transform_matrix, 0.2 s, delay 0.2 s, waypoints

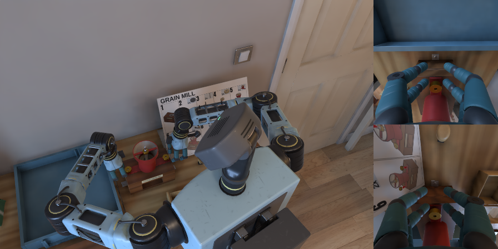R 454 -80 104, 3 14 -99, -98 22 0, 29, tips 19 -23 131, 19 22 131, -19 22 131, -19 -21 130. L 505 159 106, -3 -13 -99, 98 -21 0, 29, tips 19 23 131, 19 -22 131, -19 -22 131, -19 23 131. Base. Camera -231 340 1274, 52 -36 -77, -55 -83 2
right matrix: -0.219 -0.975 0.031 0.454 -0.965 0.222 0.139 -0.080 -0.143 0.000 -0.990 0.104; gripper: 0.029; thumb: 0.019 -0.023 0.131; index: 0.019 0.022 0.131; middle: -0.019 0.022 0.131; ring: -0.019 -0.021 0.130
left matrix: 0.210 0.977 -0.027 0.505 0.968 -0.212 -0.135 0.159 -0.137 0.002 -0.991 0.106; gripper: 0.029; thumb: 0.019 0.023 0.131; index: 0.019 -0.022 0.131; middle: -0.019 -0.022 0.131; ring: -0.019 0.023 0.131
base: 0.000 0.000 0.000

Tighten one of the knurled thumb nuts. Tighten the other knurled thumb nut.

right matrix: -0.209 -0.977 0.030 0.458 -0.968 0.211 0.136 -0.080 -0.139 -0.001 -0.990 0.104; index: 0.019 0.023 0.131; ring: -0.019 -0.022 0.131
left matrix: 0.212 0.977 -0.032 0.506 0.967 -0.214 -0.138 0.159 -0.142 -0.002 -0.990 0.105; gripper: 0.030; thumb: 0.018 0.022 0.131; index: 0.019 -0.023 0.131
